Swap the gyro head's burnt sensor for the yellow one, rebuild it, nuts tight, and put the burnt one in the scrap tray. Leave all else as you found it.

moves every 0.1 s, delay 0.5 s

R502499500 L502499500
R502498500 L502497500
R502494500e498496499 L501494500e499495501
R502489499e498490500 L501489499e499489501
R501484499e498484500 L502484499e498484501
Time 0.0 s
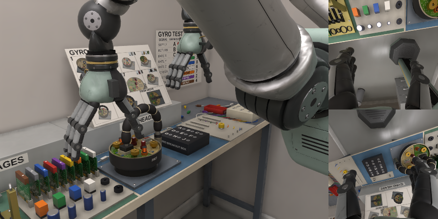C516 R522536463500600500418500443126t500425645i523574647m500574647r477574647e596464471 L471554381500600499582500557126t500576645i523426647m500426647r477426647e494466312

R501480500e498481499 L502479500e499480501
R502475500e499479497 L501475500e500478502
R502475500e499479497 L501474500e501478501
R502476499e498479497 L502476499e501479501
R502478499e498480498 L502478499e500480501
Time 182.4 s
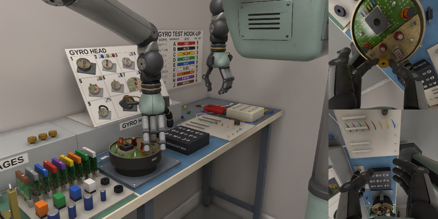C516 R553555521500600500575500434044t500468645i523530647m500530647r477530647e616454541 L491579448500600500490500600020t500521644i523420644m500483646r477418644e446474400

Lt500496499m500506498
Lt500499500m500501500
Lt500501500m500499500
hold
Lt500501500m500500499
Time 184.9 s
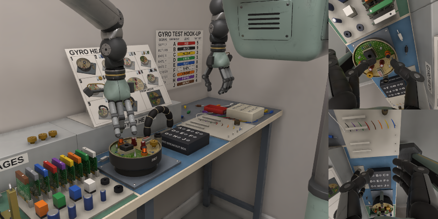C516 R553555521500600500575500434044t500468645i523530647m500530647r477530647e616453541 L465569450501600500467500594032t500526645i523398629m500476646r477398629e441466388

L450496502500487501500
L454496502500487501500
L462496502500489501500
L472497501501493501500
L484498500501496501500
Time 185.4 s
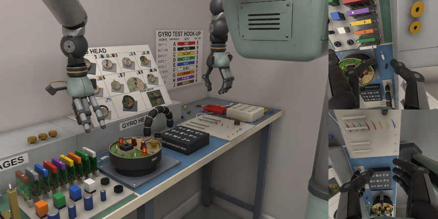C516 R553555521500600500575500434044t500468645i523530647m500530647r477530647e617454541 L435567453501600500441501580032t500526645i523398629m500476646r477398629e441465385

L492499499500498501500
L498499499500499500500
hold
hold
hold
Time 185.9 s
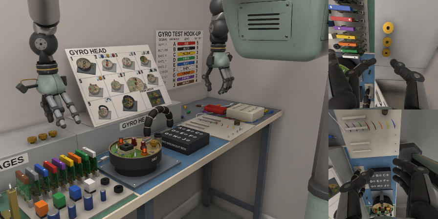C516 R553555521500600500575500434044t500468645i523530647m500530647r477530647e617454541 L414566455500600500426500568032t500526645i523398629m500476646r477398629e442466391

L500507498
L499515498
L499517498
L500514499
L501513499
L501510498500500501500
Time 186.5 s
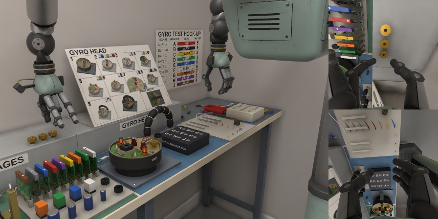C516 R553555521500600500575500434044t500468645i523530647m500530647r477530647e617454541 L412565455500600500425500566032t500526645i523398629m500476646r477398629e443467392

L501506498
hold
hold
hold
Lt500497500m500503500
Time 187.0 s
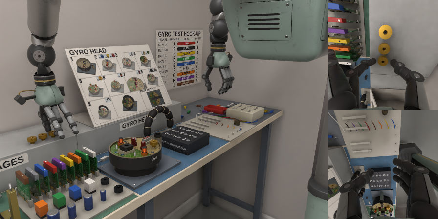C516 R553555521500600500575500434044t500468645i523530647m500530647r477530647e617454541 L412575455500600500425500566032t500526645i523398629m500476646r477398629e444472394

Lt500495500m500504500
Lm500504500
Lt500495500m500504500
Lt500495500m500504500
Lt500495500m500504500
Lt500498499m500503499
Lt500496498i500503503m500508497r500501501
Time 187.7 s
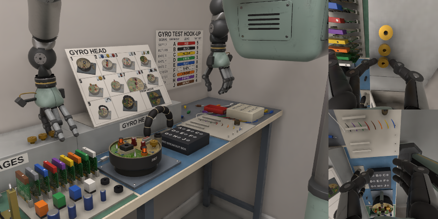C516 R553555521500600500575500434044t500468645i523530647m500530647r477530647e617454541 L412576455500600500425500566027t500523645i523398629m500479646r477398629e444473394

Lt500493497i500506505m500513495r500504503
Li500506505r500506505
L501495499t500492497i500506505m500513496r500506505
L501487499i500506505m500512496r500506505
L504479498500501500500i500507505r500507505
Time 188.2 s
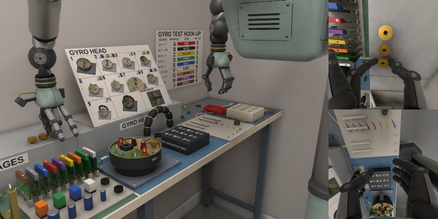C516 R553555521500600500575500434044t500468645i523530647m500530647r477530647e617454541 L412575455500600500425500566021t500520645i523398630m500481647r477398629e444473394

L511476495500504500500r500507504
L522480492500510500500r500507504
L535490488500516499500i500504502r500507504e494488481
L544497485500520499500i500504503e495490480
L548500484500521500500i500505503r500504503
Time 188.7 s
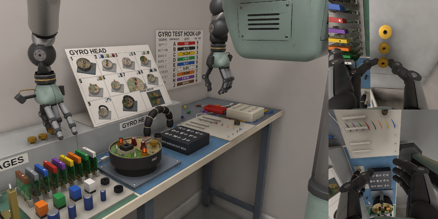C516 R553555521500600500575500434044t500468645i523530647m500530647r477530647e617454541 L412572455500600500425500567019t500519644i523406637m500482646r477405635e443471394

L549500485500522500500r500504503
L549499485500522499500i500500499r500505503
L548499484500521499500i500500499r500506503
L548499484500522500500i500502501
L548499485500522500500i500505503
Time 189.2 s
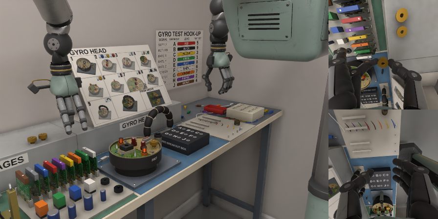C516 R553555521500600500575500434044t500468645i523530647m500530647r477530647e617454541 L429566449499600500446500584019t500519644i523413641m500482646r477415641e440464383

L549500485500522499500e501498504
L547501485500521499500e501496507
L544501485500520500500e502501510
L535508487499516500500e501506511
L521519492499509499500
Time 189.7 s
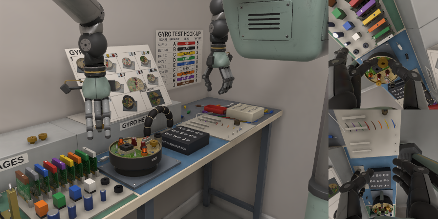C516 R553555521500600500575500434044t500468645i523530647m500530647r477530647e616454541 L455566441499600501485499599019t500519644i523417643m500482646r477422645e439462376

L509523497500504499500
L503522498
L500514498
L500505498
hold
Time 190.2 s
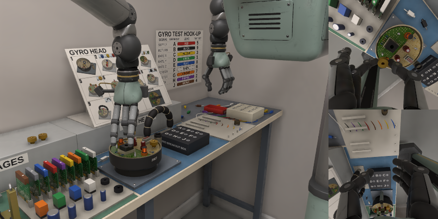C516 R553555521500600500575500434044t500468645i523530647m500530647r477530647e616454541 L477568434500600500521500598019t500519644i523421645m500482646r477422645e440462379

L501499499
hold
hold
L500503499
L500507499
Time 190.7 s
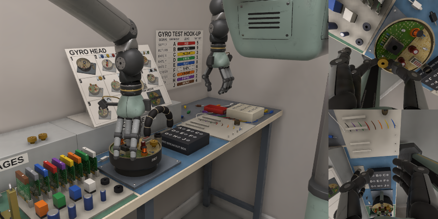C516 R553555521500600500575500434044t500468645i523530647m500530647r477530647e616453541 L478577433500600500523500597019t500519644i523421645m500482646r477422645e440469381

L500509499
L500509498500500501500
L500505498
L500501499
hold
L500500499
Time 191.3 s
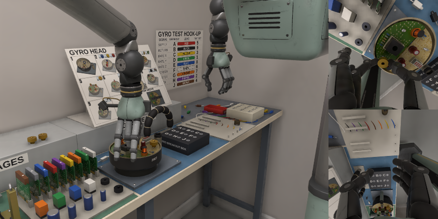C516 R553555521500600500575500434044t500468645i523530647m500530647r477530647e616453541 L479578434501600500522500597019t500519644i523421645m500482646r477422645e440470382

Lt500494498i500499499m500510497
Lt500498499i500500499m500503499
Lt500501500i500500501m500499500
Li500500501
Lt500501500m500499500
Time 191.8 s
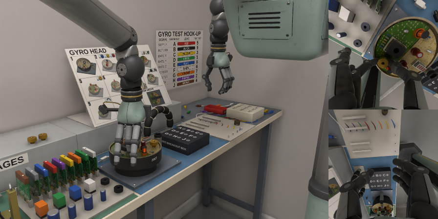C516 R553555521500600500575500434044t500468645i523530647m500530647r477530647e616453541 L478581434500600500522500597019t500519644i523421645m500482646r477422645e440471382

Lt500501500i500499499
Lt500503500i500499499m500497500
Lt500504500m500497500
Lt500504500i500494497m500497500r500494497
Lt500503500i500483490m500498500r500486493
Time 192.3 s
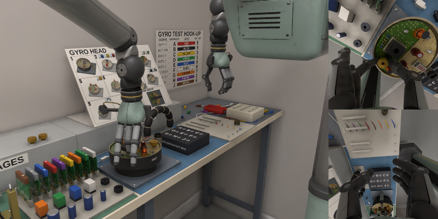C516 R553555521500600500575500434044t500468645i523530647m500530647r477530647e616453541 L478581434500600500522500597022t500520644i523419645m500480646r477422645e440472382

Lt500502500i500476484r500486492
Li500483488m500499500r500487491
L500498499t500501500r500490493
L501490499r500490492
L500482499i500496497
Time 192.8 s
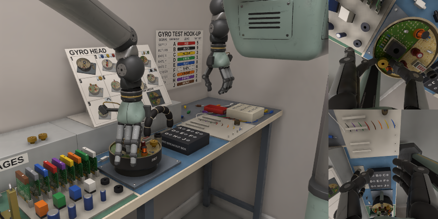C516 R553555521500600500575500434044t500468645i523530647m500530647r477530647e616453541 L478581434500600500522500597029t500524645i523424647m500477647r477421645e440471382

L494477500500497500500
L486476502500494500500
L470484505500488500500i500496496r500499499
L455492508500481499500i500496496
L448495510500478499500e498494489
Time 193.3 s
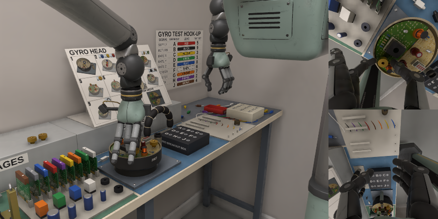C516 R553555521500600500575500434044t500468645i523530647m500530647r477530647e616453541 L479579434500600500522500597032t500526645i523405635m500476647r477401633e440470382

L447495510500477500500i500498498
L448495509500477501500
L449495509500478501500
L449495509500478501500i500494495
L449495509500478500500i500494495
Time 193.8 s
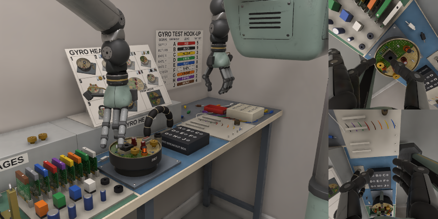C516 R553555521500600500575500434044t500468645i523530647m500530647r477530647e616453541 L466570436500600500504500600032t500526645i523402633m500476647r477398629e439465376

L448496509501478500500i500494494
L449496509501479501500i500498498
L454495508500480501500i500498498
L462495507500483501500
L476497504500489501500
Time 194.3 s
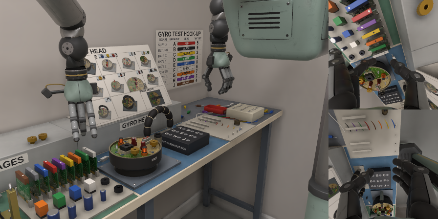C516 R553555521500600500575500434044t500468645i523530647m500530647r477530647e616453541 L437568442500600500461500592032t500526645i523403634m500476647r477398629e439464376

L487498502500494501500
L495499500
L499499499
hold
hold
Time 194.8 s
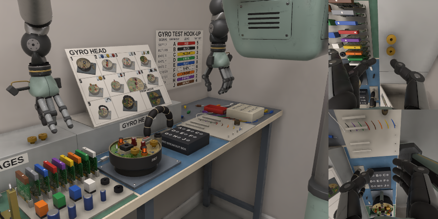C516 R553555521500600500575500434044t500468645i523530647m500530647r477530647e616453541 L411566448501600500429500570032t500526645i523399631m500476647r477398629e441466385

L500507499
L499515499
L500517498
L500515498
L501512499
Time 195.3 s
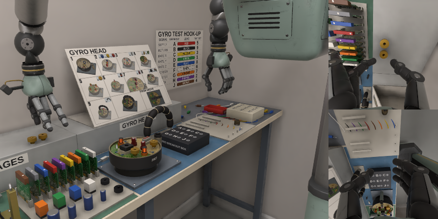C516 R553555521500600500575500434044t500468645i523530647m500530647r477530647e616453541 L407565449500600500425500567032t500526645i523399631m500476647r477398629e442467388

L501510499
L501506499
L501501499
hold
hold
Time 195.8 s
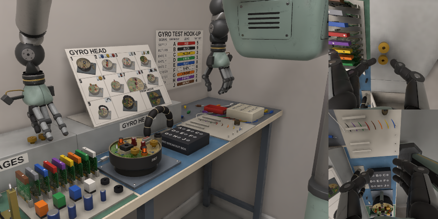C516 R553555521500600500575500434044t500468645i523530647m500530647r477530647e616453541 L406573449500600500425500567032t500526645i523399631m500476647r477398629e442471390

Lt500497500i500498498m500504500
Lt500496500m500505500
Lt500496500m500505500
Lt500496500i500498498m500505500
Lt500496500m500505500
Lt500496500m500505500
Lt500499500m500502499
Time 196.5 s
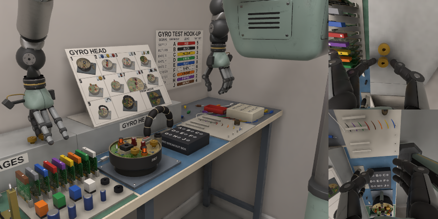C516 R553555521500600500575500434044t500468645i523530647m500530647r477530647e616453541 L407575449500600500425500567030t500525645i523399631m500477647r477398629e443473391

Lt500497499i500499499m500507497r500502502
Lt500493497i500502502m500512495r500505504
Lt500492497i500505504m500513495r500506505
L501495499t500492497i500507505r500506505
L501486499i500507505m500513496r500506505
L503479499500502500500i500507505r500507505
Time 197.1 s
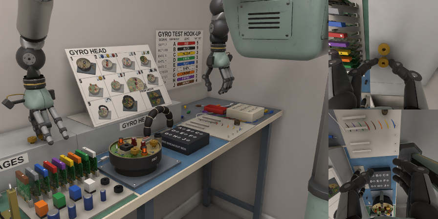C516 R553555521500600500575500434044t500468645i523530647m500530647r477530647e616453541 L407575449500600500425500567021t500521645i523400631m500482647r477398629e443473391

L507477498500505500500i500507504r500507504
L512483498500510500500i500506504m500513495r500507504e497485496
L517490498500516500500i500504503r500507504
L526496499500523500500i500505502r500507504
L535499499500532500500i500501500r500507504
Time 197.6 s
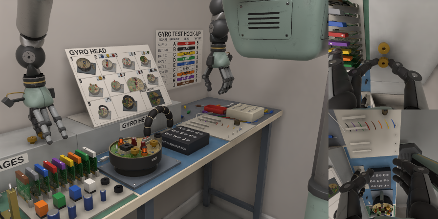C516 R553555521500600500575500434044t500468645i523530647m500530647r477530647e616453541 L406573449500600500425500567019t500520644i523407637m500483646r477405635e442471390

L541500498500539500500r500507503
L544499499501541500500i500503501
L545499499501541500500
L545499498500542500500
L544499498500542500500i500504502
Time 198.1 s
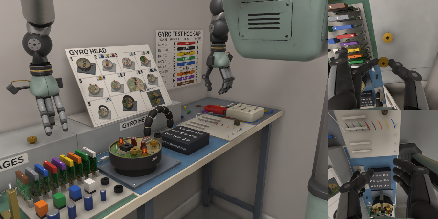C516 R553555521500600500575500434044t500468645i523530647m500530647r477530647e617454541 L414566449500600500445500583019t500520644i523415643m500483647r477415642e441464385

L544499498500541500500e503490509
L541499499500539499500e504489512
L536499498500534499500e504493512
L530500498501528500500
L524502498501522500500
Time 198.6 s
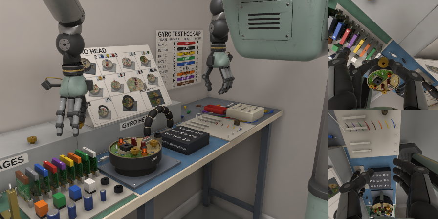C516 R553555521500600500575500434044t500468645i523530647m500530647r477530647e616453541 L438566448499600500520500598019t500520644i523420644m500483647r477422645e440459382

L516508499500515500500
L509518499500509500500
L505523499500504499500
L502521498500501500500
L500514498
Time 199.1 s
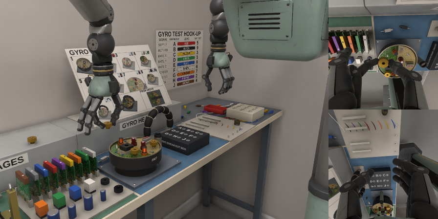C516 R553555521500600500575500434044t500468645i523530647m500530647r477530647e616453541 L458566447500600500578500563019t500520644i523422645m500483647r477422645e442454386

hold
hold
L501499499
hold
hold
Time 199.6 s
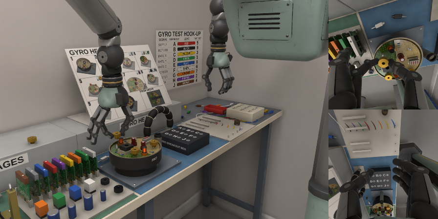C516 R553555521500600500575500434044t500468645i523530647m500530647r477530647e616453541 L464575447500600500587500549019t500520644i523422645m500483647r477422645e442459390

L499503498
L498506498
L499508498
L500509499e500512501
L500506499
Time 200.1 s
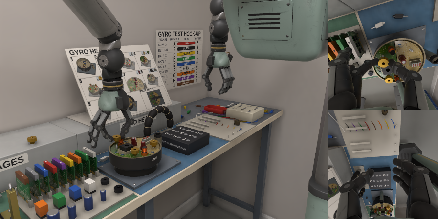C516 R553555521500600500575500434044t500468645i523530647m500530647r477530647e616453541 L463577447500600500587500549019t500520644i523422645m500483647r477422645e442460391

hold
hold
hold
Lt500496499m500506498
Lt500499500m500501500
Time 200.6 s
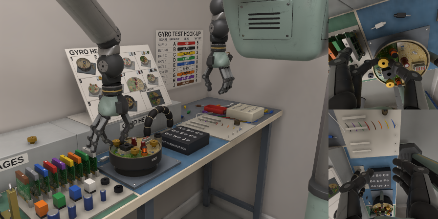C516 R553555521500600500575500434044t500468645i523530647m500530647r477530647e616453541 L463581447500600500587500549019t500520644i523422645m500483646r477422645e442464391

Lt500501500m500499500
hold
Lt500501500m500499500
Li500498499m500498500r500498499
Lt500504500i500495498m500494500r500495498
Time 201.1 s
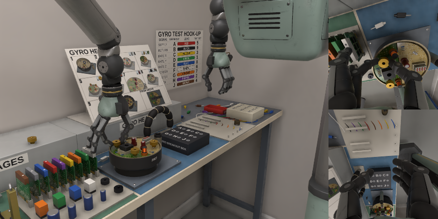C516 R553555521500600500575500434044t500468645i523530647m500530647r477530647e616453541 L463581447500600500587500549020t500521645i523422645m500483646r477422645e442464391

Lt500506500i500486492m500494500r500486493
Li500482489r500483491
Lt500502500i500484489r500484490
L501495499t500499500i500488491r500489492
L501486499r500494495
L499479499500499500500i500496496r500496496
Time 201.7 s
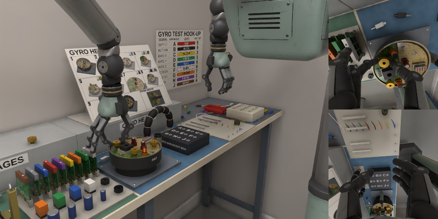C516 R553555521500600500575500434044t500468645i523530647m500530647r477530647e616453541 L463581447500600500587500549026t500523645i523421645m500480647r477421644e442464391

L496477498500496500500i500498498
L490481497500491500500i500498499r500497498
L481488498500483500500r500498498
L470494497500473499500r500497497
L460496495500465499500
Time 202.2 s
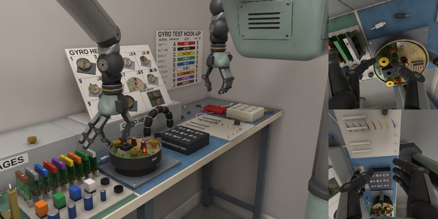C516 R553555521500600500575500434044t500468645i523530647m500530647r477530647e616453541 L463578447500600500587500549033t500527645i523400631m500476647r477400632e442463390

L454496494500460500500
L453496494499458500500
L452495495500457500500
L452494495500457500500
L453495494500458500500e500504502
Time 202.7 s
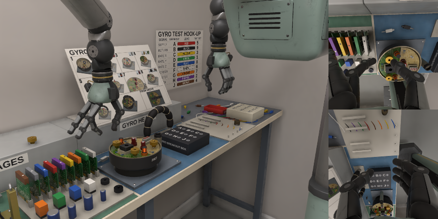C516 R553555521500600500575500434044t500468645i523530647m500530647r477530647e616453541 L454570447500600500571500571033t500526645i523397629m500476647r477399630e441459384

L452495494499457500500
L453494495499459500500
L458495495500462501500
L468497496500470501500
L479498497500481500500
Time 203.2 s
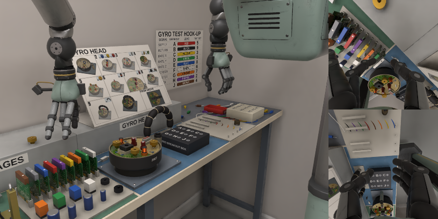C516 R553555521500600500575500434044t500468645i523530647m500530647r477530647e616453541 L428568445501600500498500600033t500526645i523397629m500476647r477398629e439463378

L490498498500490500500
L497498499500497501500
hold
hold
hold
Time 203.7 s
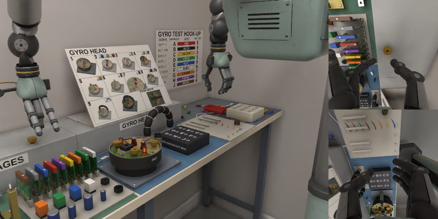C516 R553555521500600500575500434044t500468645i523530647m500530647r477530647e616453541 L404566443500600500432500573033t500526645i523397629m500476647r477398629e440466383

L501507499
L500515498
L500517498
L501515498
L501513499
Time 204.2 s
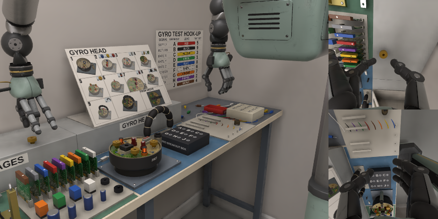C516 R553555521500600500575500434044t500468645i523530647m500530647r477530647e617453541 L401565443500600500425500566033t500526645i523397629m500476647r477398629e441467385

L501510499
L501506499
hold
hold
hold
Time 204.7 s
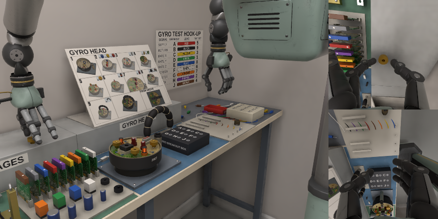C516 R553555521500600500575500434044t500468645i523530647m500530647r477530647e617453541 L401573443500600500425500566033t500526645i523397629m500476647r477398629e441471386

Lt500496500m500504500
Lt500495500m500505500
Lt500495500m500505500
Lt500495500m500505500
Lt500495500m500505500
Lt500495500m500502500
Lt500497499i500501501m500505498r500501501
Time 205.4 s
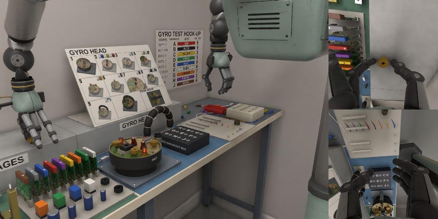C516 R553555521500600500575500434044t500468645i523530647m500530647r477530647e617453541 L401576443500600500425500567032t500526645i523397629m500476647r477398629e442473387

Lt500495498i500503503m500510496r500504504
Lt500492496i500506505m500515494r500506505
Li500507506m500513495r500506505
L501494499t500491497i500507505m500514495r500506505
L501485499i500506505r500506505
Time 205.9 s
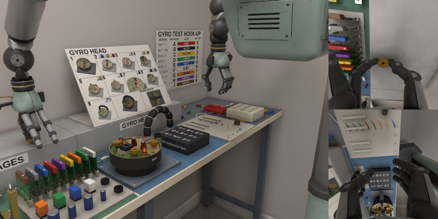C516 R553555521500600500575500434044t500468645i523530647m500530647r477530647e617453541 L401575443500600500425500567021t500520645i523397629m500481647r477398629e442473387

L504479499500502500500i500507505r500507505
L508477500500506500500i500507504
L514482503500512500500
L521491504500518500500i500504503r500504502
L531497507500527500500i500506503r500504502
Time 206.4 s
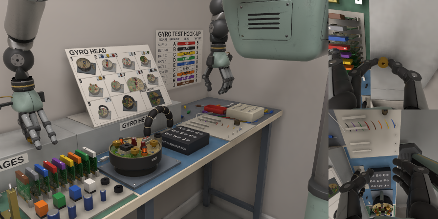C516 R553555521500600500575500434044t500468645i523530647m500530647r477530647e617454541 L401575443500600500425500567019t500519644i523404635m500483646r477404635e441473387

L540499510500536500500i500505503r500504502
L546499512500541500500i500501500r500505503
L548499512501543500500i500501500r500505502e502489506
Re498498500 L549499511501544500500e502488510
L549498511500544500500i500503501r500503501
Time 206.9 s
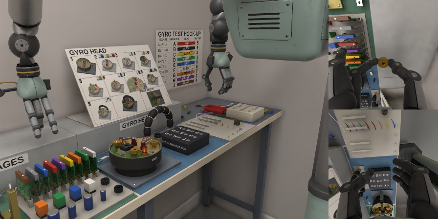C516 R553555521500600500575500434044t500468645i523530647m500530647r477530647e617453541 L407566444500600500438500579019t500519645i523413641m500483646r477412640e440466383

L548498512500543500500i500504502r500503501
L548500512500543499500
L548499512501543499500
L548499511501543500500
L546499510501542500500
